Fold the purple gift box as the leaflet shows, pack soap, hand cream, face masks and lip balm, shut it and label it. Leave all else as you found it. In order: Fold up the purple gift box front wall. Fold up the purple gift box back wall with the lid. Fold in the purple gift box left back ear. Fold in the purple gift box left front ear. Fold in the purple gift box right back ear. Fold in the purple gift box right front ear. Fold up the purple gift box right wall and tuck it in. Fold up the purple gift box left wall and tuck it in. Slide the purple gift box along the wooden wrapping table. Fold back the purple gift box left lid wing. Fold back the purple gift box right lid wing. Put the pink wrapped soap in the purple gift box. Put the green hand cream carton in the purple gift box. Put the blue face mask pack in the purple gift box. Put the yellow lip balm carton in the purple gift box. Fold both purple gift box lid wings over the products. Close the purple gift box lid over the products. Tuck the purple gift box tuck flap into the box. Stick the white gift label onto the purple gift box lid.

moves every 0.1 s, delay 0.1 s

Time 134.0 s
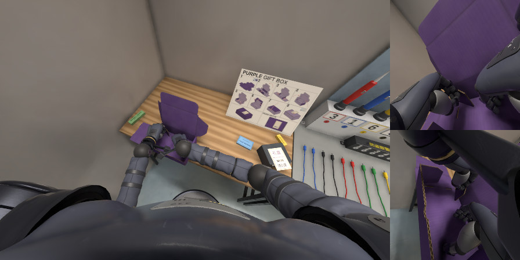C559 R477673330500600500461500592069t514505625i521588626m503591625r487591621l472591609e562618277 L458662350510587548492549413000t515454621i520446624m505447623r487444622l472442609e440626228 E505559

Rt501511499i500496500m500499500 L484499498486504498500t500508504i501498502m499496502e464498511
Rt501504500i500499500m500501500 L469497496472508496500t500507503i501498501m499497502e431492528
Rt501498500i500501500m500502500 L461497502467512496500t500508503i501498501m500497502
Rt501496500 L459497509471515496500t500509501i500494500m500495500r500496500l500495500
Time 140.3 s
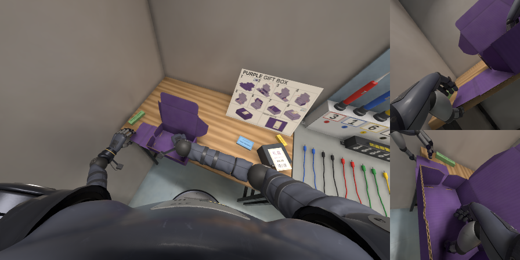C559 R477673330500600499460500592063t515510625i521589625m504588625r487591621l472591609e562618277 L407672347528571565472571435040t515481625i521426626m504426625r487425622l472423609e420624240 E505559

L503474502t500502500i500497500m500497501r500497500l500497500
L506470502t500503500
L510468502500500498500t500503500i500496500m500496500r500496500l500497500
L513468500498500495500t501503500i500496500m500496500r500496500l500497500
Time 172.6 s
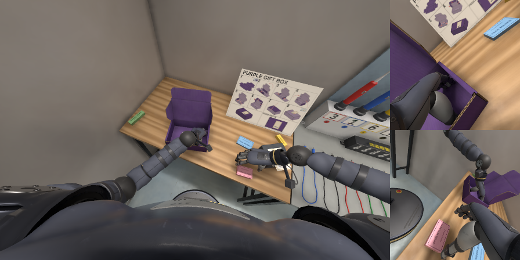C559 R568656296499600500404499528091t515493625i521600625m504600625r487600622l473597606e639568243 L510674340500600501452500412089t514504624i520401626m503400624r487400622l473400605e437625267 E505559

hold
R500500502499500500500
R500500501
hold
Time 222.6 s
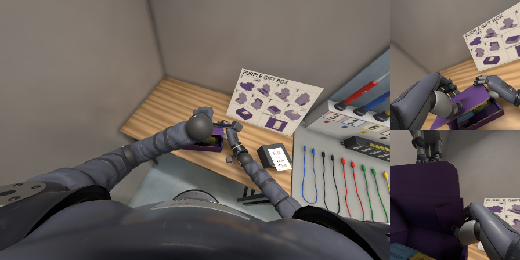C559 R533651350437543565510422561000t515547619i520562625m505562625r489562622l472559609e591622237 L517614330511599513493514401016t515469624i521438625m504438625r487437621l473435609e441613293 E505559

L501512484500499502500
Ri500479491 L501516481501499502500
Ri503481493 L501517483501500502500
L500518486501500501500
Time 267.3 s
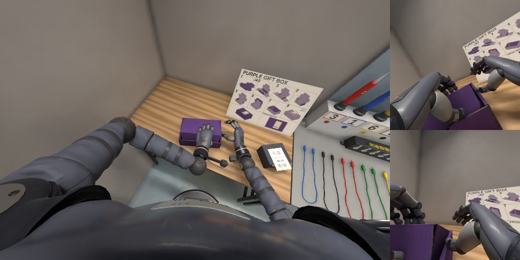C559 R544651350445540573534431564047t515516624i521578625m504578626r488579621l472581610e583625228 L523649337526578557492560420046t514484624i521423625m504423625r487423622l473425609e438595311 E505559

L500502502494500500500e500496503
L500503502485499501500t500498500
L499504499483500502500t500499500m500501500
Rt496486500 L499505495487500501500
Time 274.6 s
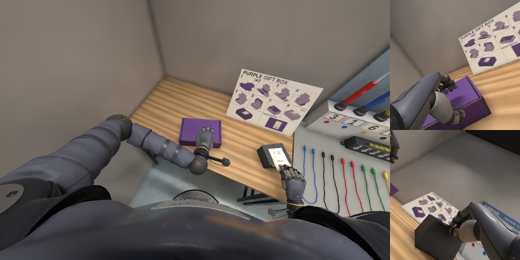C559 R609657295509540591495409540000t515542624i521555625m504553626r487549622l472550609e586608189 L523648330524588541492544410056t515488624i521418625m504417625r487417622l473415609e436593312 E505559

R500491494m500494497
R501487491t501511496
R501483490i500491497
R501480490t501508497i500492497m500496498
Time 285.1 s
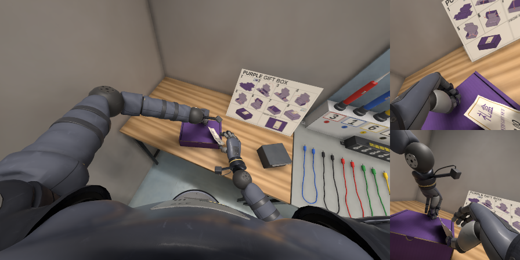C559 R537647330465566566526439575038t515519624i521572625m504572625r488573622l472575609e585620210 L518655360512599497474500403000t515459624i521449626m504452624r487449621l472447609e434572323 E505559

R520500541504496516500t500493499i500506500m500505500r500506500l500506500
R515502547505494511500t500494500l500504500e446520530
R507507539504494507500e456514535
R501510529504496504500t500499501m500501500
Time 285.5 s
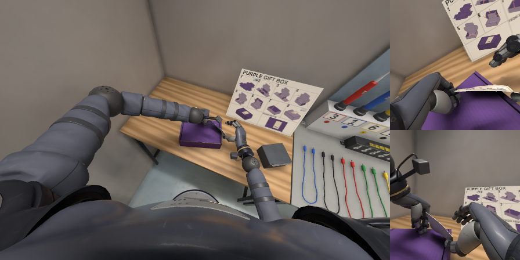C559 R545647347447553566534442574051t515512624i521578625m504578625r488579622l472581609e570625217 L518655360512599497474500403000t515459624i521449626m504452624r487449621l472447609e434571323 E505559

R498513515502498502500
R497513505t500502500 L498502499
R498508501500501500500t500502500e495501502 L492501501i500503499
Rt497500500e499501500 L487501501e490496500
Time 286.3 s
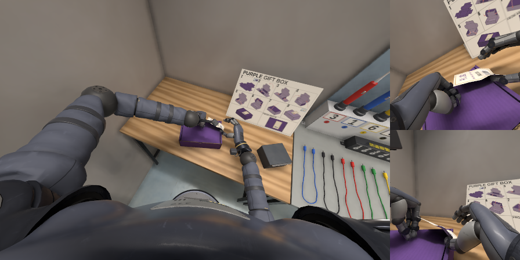C559 R544652353443549566535441573046t518517624i521579625m504578625r488579622l472581609e560628227 L514655354512599497474500403000t515459624i521449626m504451625r487449621l472447609e430571322 E505559

Rt493496500 L498502469e494507496
Rt493495500 L499502472e496506497
Rt493495500 L507502480
Rt492495500 L515502488
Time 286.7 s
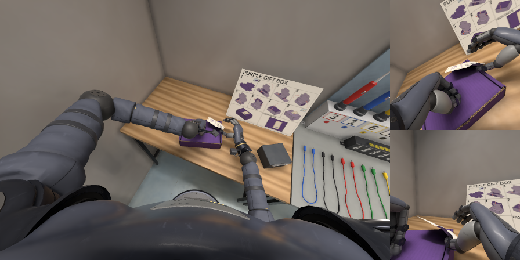C559 R544652353443549566535441573046t517517625i521579625m504578625r488579622l472581609e560628227 L513655342512599497474500403000t515459624i521449626m504451625r487449621l472447609e427573321 E505559

L519501498
Rt492494500 L518500508
L512500518
Rt491493499 L505500526e508494504
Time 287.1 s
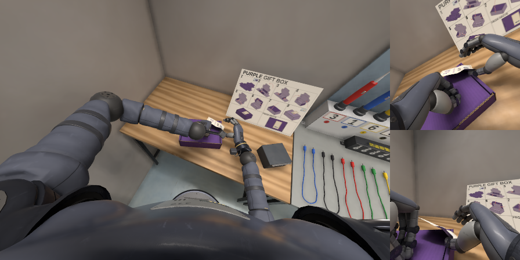C559 R543652353443548566535441573046t517517625i521579625m504578625r488579622l472581609e560628227 L521655342512599497474500403000t515459624i521449626m504451625r487449621l472447609e433575321 E505559

L502500530e507492504
L503500531t501496499e507494503
L503500531e507497502
Rt491493499 L502500528e507497502
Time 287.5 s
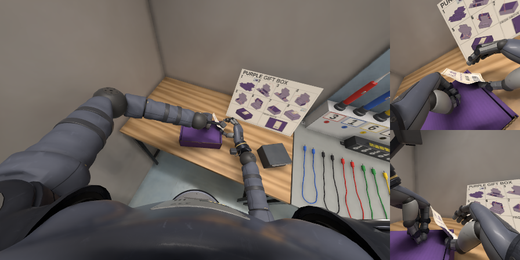C559 R543651353443548566535441573047t516516624i521579625m504578625r488579622l472581609e560628227 L522655355511599497474500403000t515459624i521449626m504452624r487449621l472447609e437573323 E505559

L502500517e504497501
Rt490492500 L501501506t500497499
L500501501
hold
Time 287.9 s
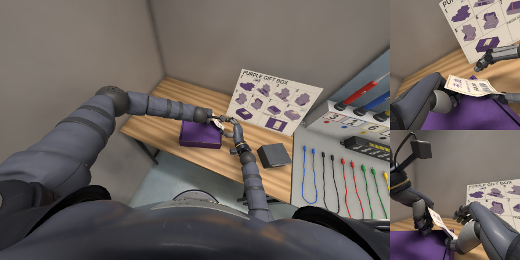C559 R543651353443548566535441573047t516516624i521579625m504578625r488579622l472581609e560628227 L522655361512599497474500403000t515459624i521449626m504452624r487449621l472447609e439572323 E505559

hold
Rt490492499
Rt490492499 L500502501
hold
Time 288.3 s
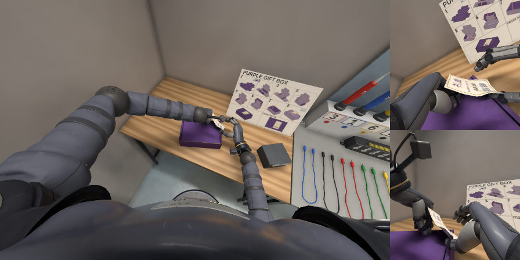C559 R543651353443548566535441573047t516516624i521579625m504578625r488579622l472581609e560628227 L522655361512599497474500403000t515459624i521449626m504452625r487449621l472447609e439572323 E505559

Rt490491499 L501503501
hold
Rt489491499 L500502501
hold
L496493500
L488477499501500499500t501496499
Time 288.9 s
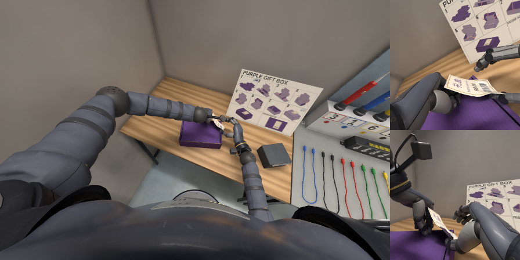C559 R543651353443548567535441573047t515516624i521579625m504578625r488579622l472581609e560628227 L522655361511599497474500403000t515459624i521449626m504452624r487449621l472447609e439572323 E505559

R504500499499500498500t489491499 L483472499t501497499i500502499m500498500r500499501l500499500e476481502
R508492498497500497500 L481482497501500498500t500502500i500496500m500494500r500495501l500495500
R511486497497500496500 L482492495501500498500t500508500i500491500m500490500r500491500l500493500
R511481496498499496500t496496500 L483495495501500498500t500509501i500488501m500490501l500492500
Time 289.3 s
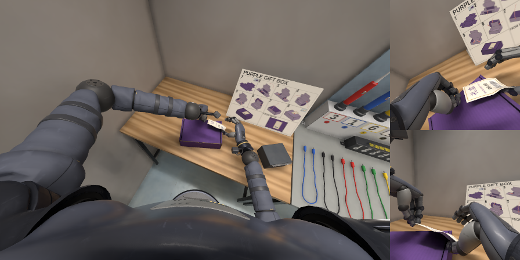C559 R546649352444552565534442575054t507509624i521579625m504578625r488579622l472581609e566627226 L515646360514599499474502403000t515460624i521447625m504447625r487446622l472444609e430566323 E505559

R508478497498499497500t501496500i500503500m500504500r500503500l500504500 L483495495501500498500t500505501i500495500m500495501r500495500
R506483495496499496500t504498500 L484496496501500498500t500509500i500492499m500491500r500491500l500490500
R509491492493499495500t506500500e582456529 L485497497501500499500i500494499r500492500
R512495491491500494500t506502500e558460524 L486497497501500499500l501494500e485495496
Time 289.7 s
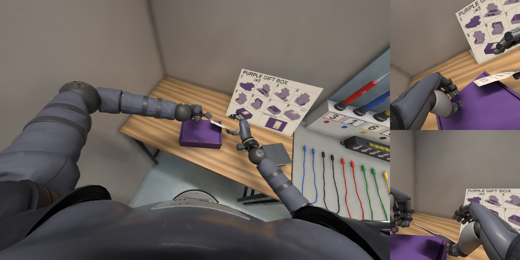C559 R549642350447558562529444578061t508505624i521581625m504582625r488582622l472585609e599618231 L507644358517599501474505403018t515470624i521437625m504436625r487436622l472434610e420566321 E505559

R510494492492500494500t505503501e539466518 L486496496501500499500
R508492492493499494500t505504501e530470516 L486495496501501498500
R510489491491499492500t504501500i500503500m500502500r500503500l500502500e531465517 L482495495501500498500t500506500i500495500m500494500r500494500l500494500
R516483487485498488500t503500500 L472493493502500497500
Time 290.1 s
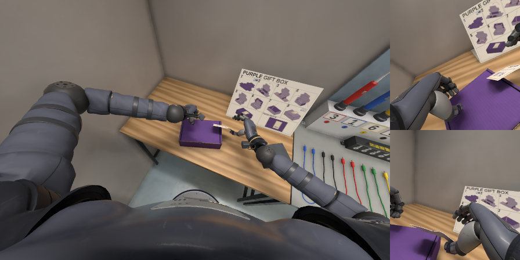C559 R554639346453570554524452584058t514509624i521581625m504582625r488582622l472585609e620602239 L501642356519598502474507404026t515474624i521432625m504433625r487432622l473430610e413564318 E505559

R520481485482498487500m500502500 L464490492503500496500i500495500
R513489489488499491500 L460489490503500496500t500507500i500492500m500493500r500493500l500493500
R503497495 L459488488503501495500t500505500i500495500m500495500r500495500l500496500e460491470
Rt499500500 L458489489503501495500t500511500i500490500m500490500r500490500l500491500
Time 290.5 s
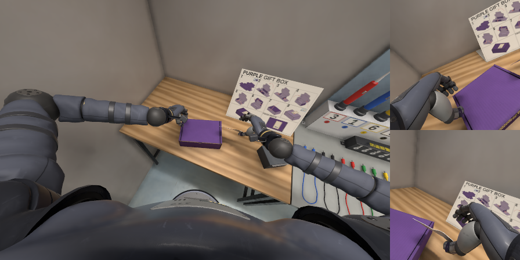C559 R561634341464585538517466593061t516508624i521584625m504584625r488585622l472587609e632583247 L485637352524597507475513404043t515482624i521424625m504424625r487424622l472421610e397563309 E505559

Rt499501500 L463490491503500496500l500493499
L479495494
hold
L501500501l500499500
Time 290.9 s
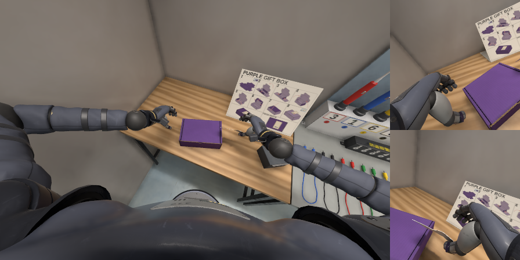C559 R561634341464585538517466592060t516509624i521584625m504584625r488585622l472587609e633583247 L473634349529595510475518405060t514491624i521416625m504416625r487416622l472414609e384559296 E505559

Rt499501500
hold
hold
hold
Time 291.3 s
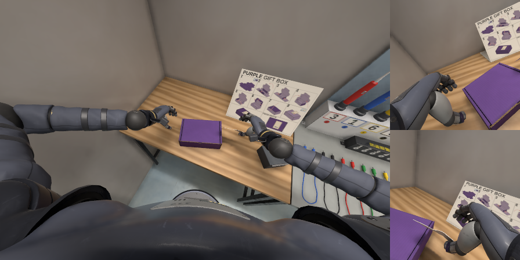C559 R561634341464585538517466593060t515509624i521584625m504584625r488585622l472587609e632583247 L473634349529595510475517405060t514491624i521416625m504416625r487416622l472413609e383559296 E505559

hold
L500499500
hold
hold
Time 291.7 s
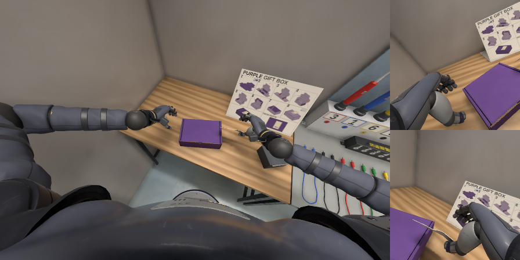C559 R561634341464585538517466593060t515510624i521584625m504584625r488585622l472587609e632583247 L473634349529595510475517405060t514491624i521416625m504416625r487416622l472413609e383559296 E505559

hold
hold
R499499500501499499500
R492496502507498496500
R484493505512496493500t501500500
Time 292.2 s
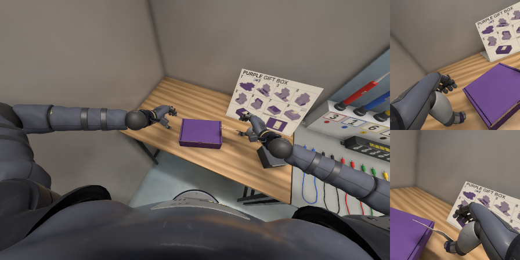C559 R560633341465585539515464592060t515510624i521584625m504584625r488585622l472587609e632583247 L473634349529595510475517405060t514491624i521416625m504416625r487416622l472413609e383559296 E505559

R480492506515495491500
R480491506516495491500
R480492505515495491500
R480492506515495491500e487517503
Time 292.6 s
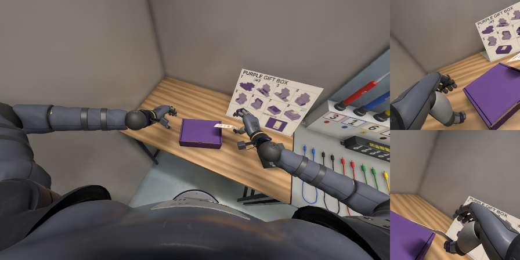C559 R552629344472578556502443582060t515509624i521584625m504584625r488585622l472587609e627591247 L473634349529595510475517405060t514491624i521416625m504416625r487416622l472413609e383559296 E505559

R481492506515495491500e487516504
R480492506515495491500e486517503
R480493506515495491500e485517503
R481492506516495491500t499500500e486515503
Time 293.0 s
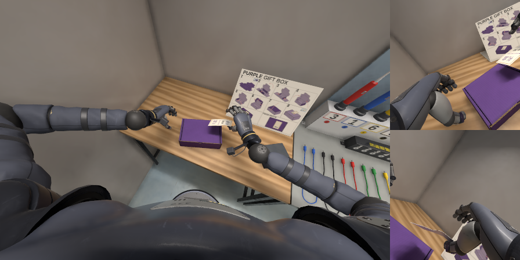C559 R543626348477567570487426566060t515509624i521584625m504584625r488585622l472587609e621599248 L473634349529595510475517405060t514491624i521416625m504416625r487416622l472413609e383559296 E505559

R481492506516495491500e486513504
R482493506514496492500t499499500
R489496503508497495500
hold
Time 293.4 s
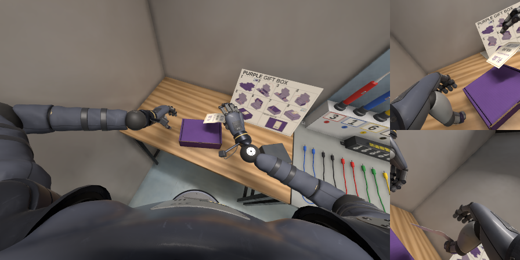C559 R535622351480553582473416548060t515509624i521584625m504584625r488585622l472587609e615605250 L473634349529595510475517405060t514491624i521416625m504416625r487416622l472413609e383559296 E505559

hold
hold
hold
hold
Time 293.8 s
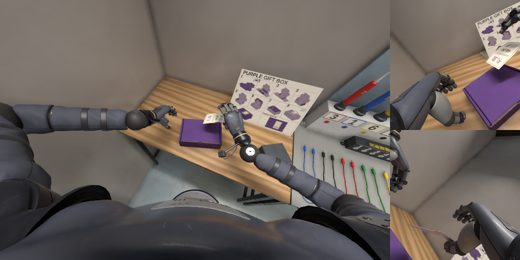C559 R535622350480553582473416547060t515509624i521584625m504584625r488585622l472587609e615605250 L473634349529595510475517405060t514491624i521416625m504416625r487416622l472413609e383559296 E505559

R513497499501501502500t501500500
R527495497501502504500
R532495495501502504500t501501500
R532496495501501504500t500501500 L505499498t501503500i500496500m500496500r500496500l500497500
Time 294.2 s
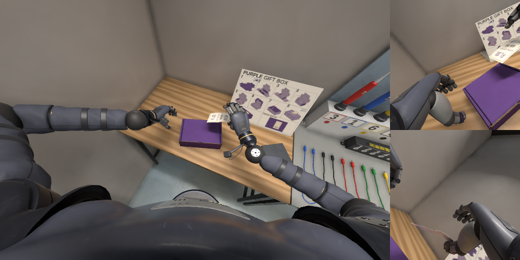C559 R543621350479551583477415547060t515509624i521584625m504584625r488585622l472587609e618603247 L473634349529595510475517405060t514491624i521416625m504416625r487416622l472413609e383559296 E505559

R531496496501501505500 L523501493502501498500t501504500r500495500
R531495496501502505500e517481491 L542503488505501496500t500503500l500498500e522521518
R532496496501502504500e516479492 L551504486505501496500t500506500i500495500m500495500r500495500l500496498
R532496496501502504500e514480492 L553504485505501496500t500503500i500497500m500497500r500497500l500497499
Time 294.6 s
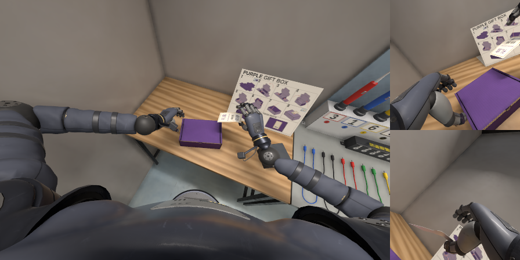C559 R557618348478549584483413546060t515509624i521584625m504584625r488585622l472587609e626595242 L486634346532594514475523406067t515495624i521412625m504412625r487411622l472410609e388564300 E505559

R532496496501502504500 L553504485506500496500t500507500i500493500m500492500r500493500l500493497
R531495496501502504500 L552504484506500495500t500503500i500497500m500497500r500497500l500496498
R530494496501501504500 L551503485505501495500t500508500i500492500m500492500r501492500l500493497e541529513
R530495495501501504500 L551504486505501496500t500503500i500497500m500497500r501497500l500496498e544526512
